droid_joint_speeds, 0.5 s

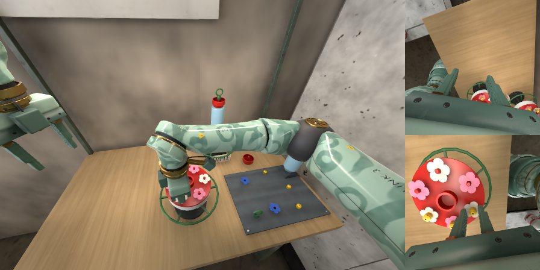R joints 94 2 -89 100 -129 111 -46, 371 66 150, 0 0 -100, -95 -30 0, 24. L joints 129 72 -95 119 -120 135 -109, 378 340 317, 1 0 -100, 95 -32 1, 60. Torso joints 320. Base. Head 0 38. Camera 160 0 541, 79 0 -61, 0 -100 0

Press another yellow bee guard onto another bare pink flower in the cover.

[0.17, 0.35, 0.07, 0.13, 0.15, 0.07, -0.25, 0.79, -0.01, 0.00, 0.00, 0.00, 0.00, -0.01, 0.01, 0.46, 0.002, 0.000, 0.000, 0.000, 0.00, 0.00]
